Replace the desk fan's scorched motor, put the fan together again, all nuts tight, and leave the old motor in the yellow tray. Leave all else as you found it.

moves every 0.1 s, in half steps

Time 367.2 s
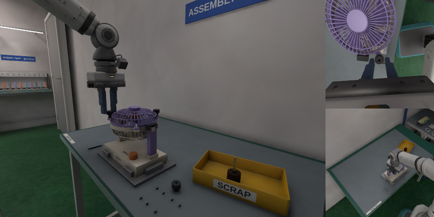C510 R456528381500600500449500414026e387430334

R498500495500376500500
R499500493499376502500
R500500494499376502500
R502500496500392500484
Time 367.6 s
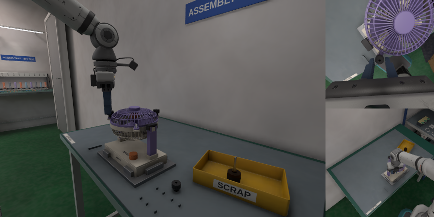C510 R456528380500600500535500406026e387429334

R500500500500476500500
R498500504500566500500
R500500506500614500500
R500500506500624500500
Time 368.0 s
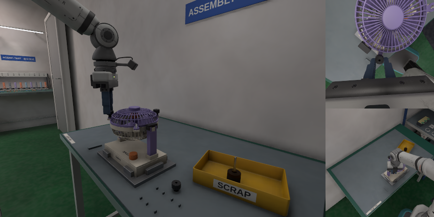C510 R455528381500600500491500400020e387429334

R502500505498624499500
R502500505498624499500
R503500503499624497500
R504500502498608499510
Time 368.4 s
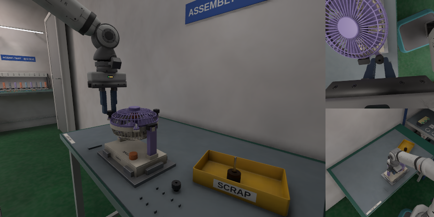C510 R456528382500600500417500444020e387430335

R500500500500526500506
R497500497500434500500
R495498496500386500500
R497500497500376500500
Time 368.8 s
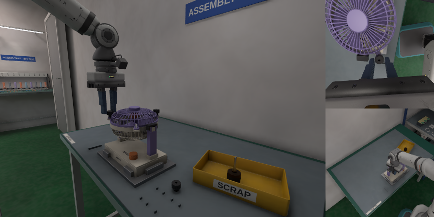C510 R455528381501600500449500414026e387430335

R498500495501376503500
R499500493499376502500
R500498494500376500500
R502500496500392500484
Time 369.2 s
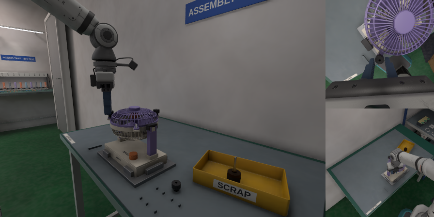C510 R455528380500600500534500406026e386429334

R500500500500474500500
R500500504500566500500
R500498506500614500500
R500500506500624500500
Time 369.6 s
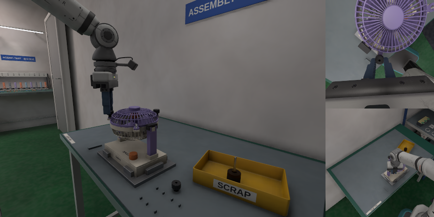C510 R455529381500600500491500400019e387430334

R500500504500624500500
R502500505500626500500
R503500503498626499500
R504500502498616499500
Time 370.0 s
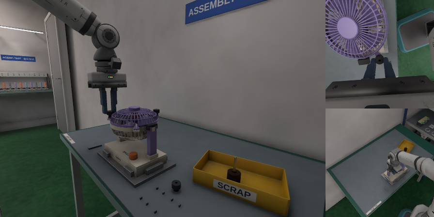C510 R456529382500600500416500445019e387430335

R502498501498574499500
hold
hold
R498498499500500500500
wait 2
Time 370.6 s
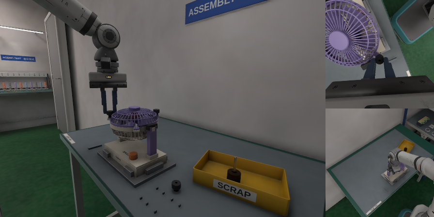C510 R456529382500600500406500465019e388430335

R496498498500450500510
R495498496500400500507
R495498496500378500500
R496500494500376500500
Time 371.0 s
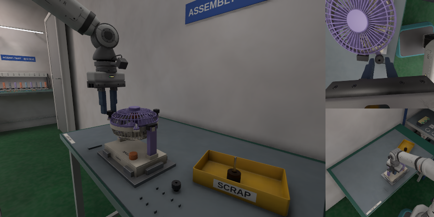C510 R455528381500600500449500414026e387430335

R498500495500376500500
R500500496500376500500
R502500496499376502500
R502500496499392502484
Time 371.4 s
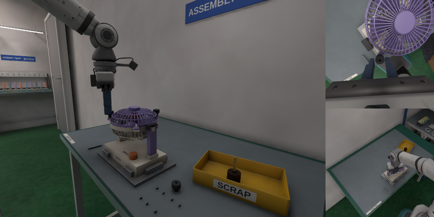C510 R455529380500600500535500406022e386429334

R501500498500476500500
R498500504501566498500
R500500506500614500500
R500500506500624500500
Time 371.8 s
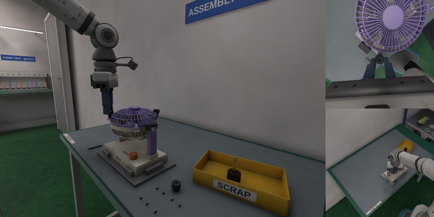C510 R455529381500600500490500400021e387430334

R502500505498624499500
R502500505498624499500
R503500503498624499500
R504500502498608499510
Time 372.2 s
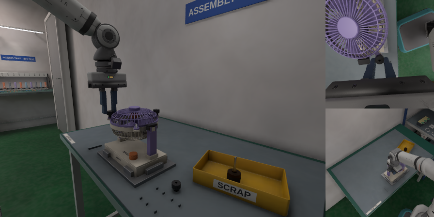C510 R456529382500600500417500444021e387430335

R500500500500526500505
R497500497500434500500
R495498496500386500500
R498498495500376500500
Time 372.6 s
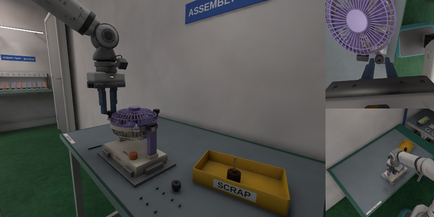C510 R455528381500600500449500414026e387430335

R498500495500376500500
R500500496500376500500
R500500496500376500500
R502500496500392500484
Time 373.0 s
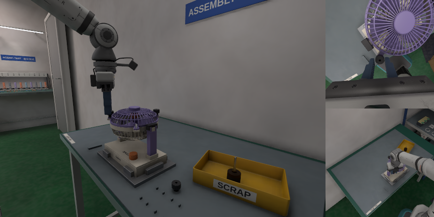C510 R455529380500600500534500406026e386429334

R501500498500474500500
R499500502500566500500
R498500506500614500500
R500500506500624500500
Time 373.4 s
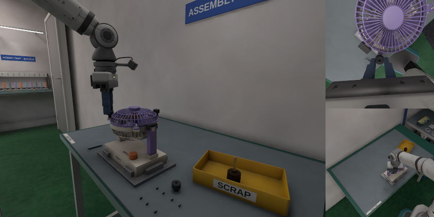C510 R455529381501600500491500400021e386429334

R500500504500624500500
R502500505500624500500
R503500503498624499500
R503500503498608499510
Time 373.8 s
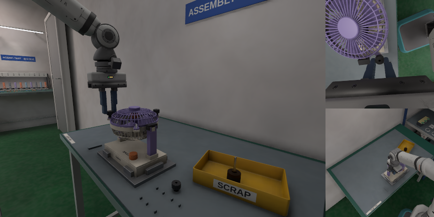C510 R456529382500600500417500444021e387430335

R500500500500526500505
R496498498499434502500
R495498496500386500500
R498500495500376500500
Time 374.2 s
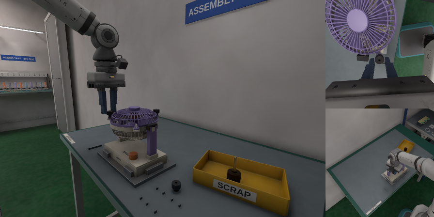C510 R455529381501600500449500414026e387430335

R498500495500376500500
R500500496499376502500
R500500496499376502500
R502500494500392500484
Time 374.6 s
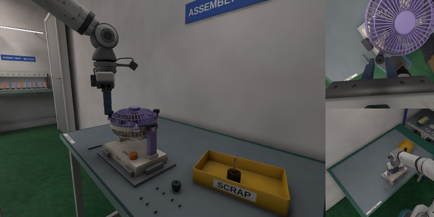C510 R455529380500600500535500406026e387429334

R501500498500474500500
R499498502500566500500
R500500506500614500500
R500500506500624500500
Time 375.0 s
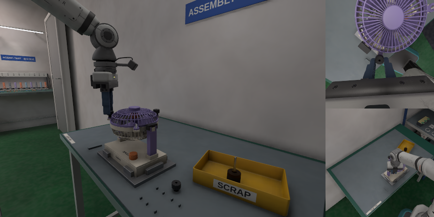C510 R455529381500600500491500400021e387430334

R502500505500626500500
R502500505498620499500
R501500503498592499500
R501500503501562498500
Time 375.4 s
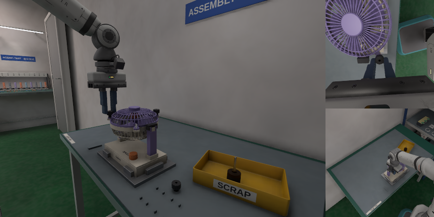C510 R456529382500600500427500432019e387430335

R500500500500496500500
hold
hold
hold
hold
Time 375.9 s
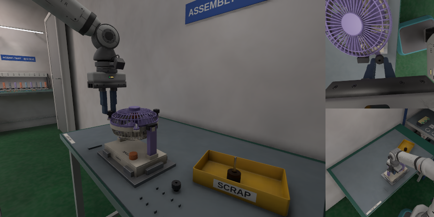C510 R456529382500600500430500428019e387430335

R500500500500522500500
R502500501500544500500
R502500501500538500500
hold
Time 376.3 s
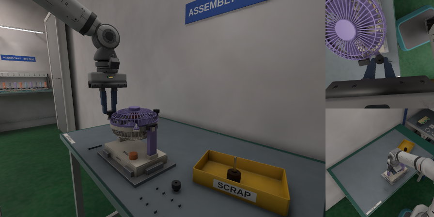C510 R456529382500600500418500443019e388430335

hold
hold
R500500500500502500510
R500500500500502500507
hold
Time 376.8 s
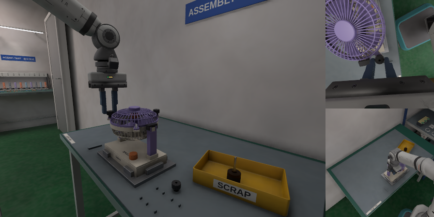C510 R456529382500600500417500444026e388430335

hold
hold
hold
R501472498
R503446497500494500500
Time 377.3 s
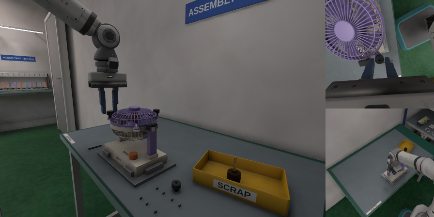C510 R456527382500600500417500444026e387430335

R518426482500476500500
R541428463500458500504
R568446440500444500500
R586472423499438502500
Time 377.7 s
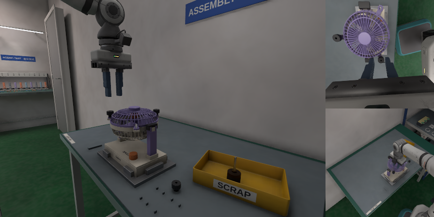C510 R464513374500600500435500424030e386429332

R596496414499436502500
R599510413500434500500
R594524414500434500500
R594536415498434499500
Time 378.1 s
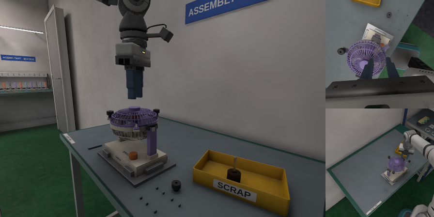C510 R484514357499600500476500403030e399432331

R590554420498436499500
R583570426500436500500
R570590436500434500500
R558606448501434498500
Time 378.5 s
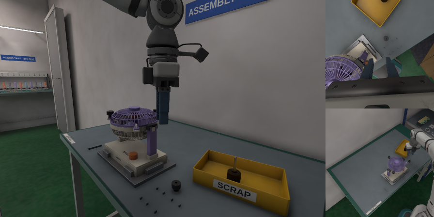C510 R501527341499600500523500403030e415439329

R539616464501436498500
R524618478499440497500
R513600490499450497500
R506572496500464500500
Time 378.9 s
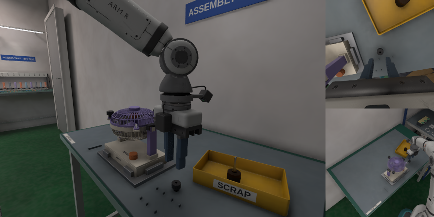C510 R508550336500600500561500421030e428446328

R501538498500480500500
hold
hold
R500500500
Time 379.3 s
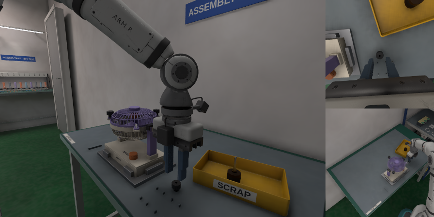C510 R508555335500600500568500427030e430448328

R500504500
R500514500
R500524500500502500500
R500530500
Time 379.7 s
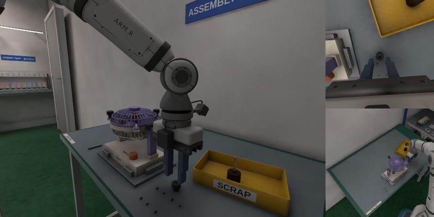C510 R508558335500600500568500426030e431449329

R500530500
R498522499
R500512500500500500480
R500504500
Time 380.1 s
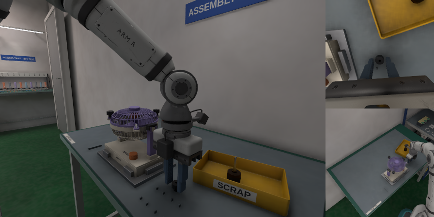C510 R508563335500600500567500426030e433450329

hold
hold
hold
hold
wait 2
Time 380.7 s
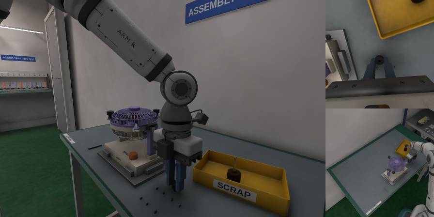C510 R508563335500600500567500426020e433450329

R500472500500482500500
R499442502500460500500
R497414503500434500500
R491400505500412500500
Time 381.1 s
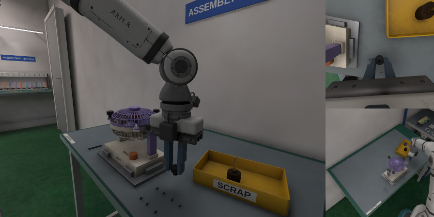C510 R507550336500600500589500454020e429447328

R483394510500400500500
R473396517502398501500
R461406527501398503500
R448416537499398502500
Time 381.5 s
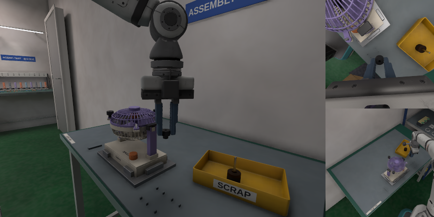C510 R501529340500600500597500526020e417439329

R431438547500400500500
R421462549502402501500
R430490542502416501500
R449508533499438502500
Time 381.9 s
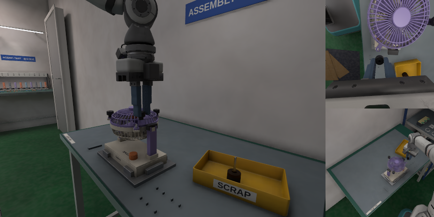C510 R486523350501600500561499579020e402433330

R475512518499466502500
R491506505
R500500500
hold
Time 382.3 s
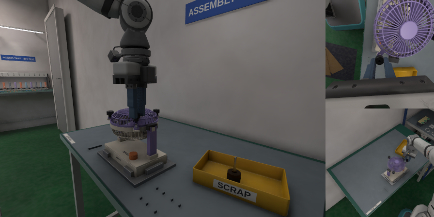C510 R484524351500600500554500584020e400432330

R500500500500500500500
hold
hold
R500502500
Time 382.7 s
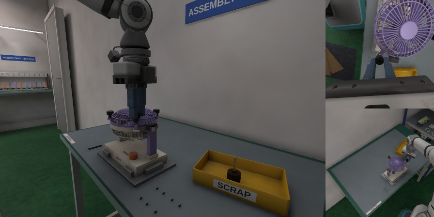C510 R484524351500600500554500584020e400432330

R500506500
R500508500
R500508500
R500510500
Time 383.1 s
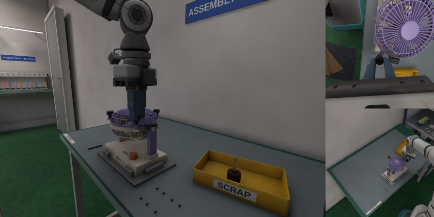C510 R484526351500600500554500584020e401433330

R500510500
R500510500
R500508500
R500510500
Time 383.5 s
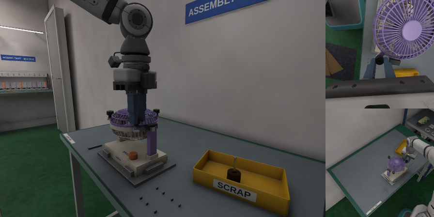C510 R484528351500600500554500584020e401433331

hold
R500500500
hold
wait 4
R499500497500546500500
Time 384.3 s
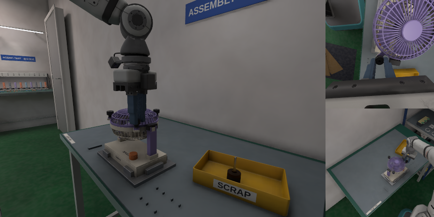C510 R484528351500600500556500583020e402433331

R497500497500594500500
R497500497498616499500
R497500497498616499500
R494502498498616499500
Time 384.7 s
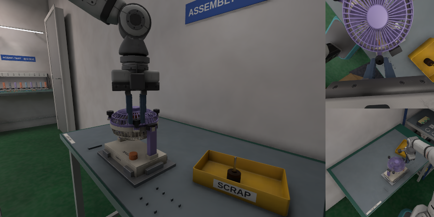C510 R483528350500600500599500516020e401433330

R494502498500618500500
R496500500500618500500
R496500500500602500510
R498500499500520500506
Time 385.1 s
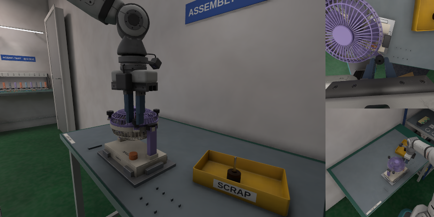C510 R482528350500600500583500445027e400432330

R503500499500432500500
R507500499500386500500
R506500500500376500500
R504500502500374500500
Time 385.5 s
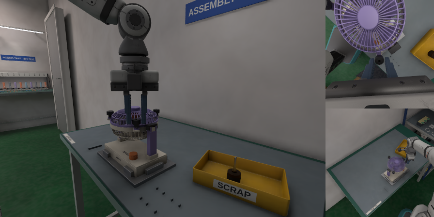C510 R483528350500600500598500521026e401433330

R504500502500374500500
R504500502500376500500
R503500503500392500484
R501500503500476500500
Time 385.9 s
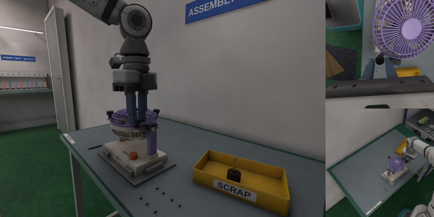C510 R484528351500600500554500584024e401433331

R499500497500566500500
R497500497500614500500
R495500496500624500500
R494500498500626500500
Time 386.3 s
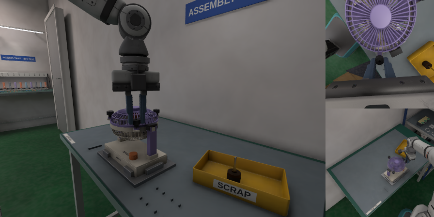C510 R483528350500600500598500521019e401433330

R494500498498626499500
R496500500498624499500
R496500500500608500510
R498500499500524500507
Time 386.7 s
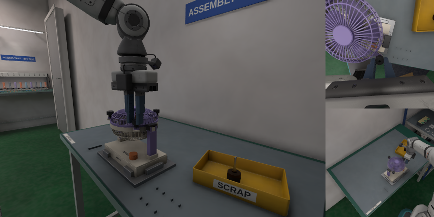C510 R482528351500600501584500445024e400432330

R503498497500434500500
R505498498500386500500
R504500500500376500500
R504500502500376500500
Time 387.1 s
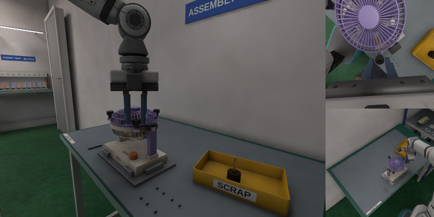C510 R483528350500600500598500521026e401433330

R506500502500376500500
R505500504500376500500
R503500503500392500484
R500500500500474500500
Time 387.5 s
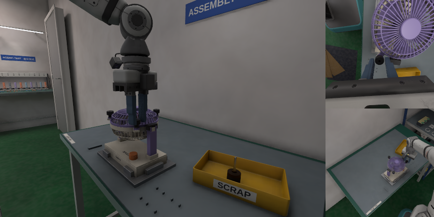C510 R484528351500600500554500584024e402433331

R499500497500566500500
R497500497500614500500
R494500498500624500500
R494500498498626499500
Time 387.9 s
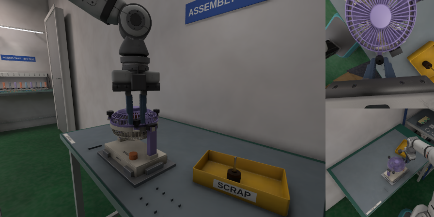C510 R483528350500600500598500521020e401433330

R494500500498626499500
R496500500498624499500
R496500500500608500510
R500500500500524500506
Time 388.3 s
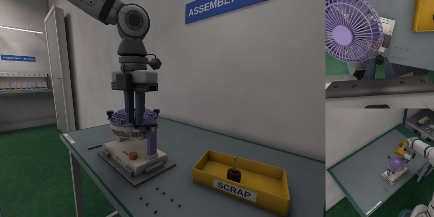C510 R482528351500600500584500445021e400432330

R503500499500434500500
R504500500500386500500
R504500500500376500500
R504498500500376500500
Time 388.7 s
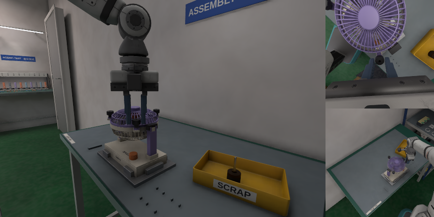C510 R483528350500600500598500521026e401433330

R506500502500376500500
R506500502502376501500
R503500503502392501484
R500500500500474500500
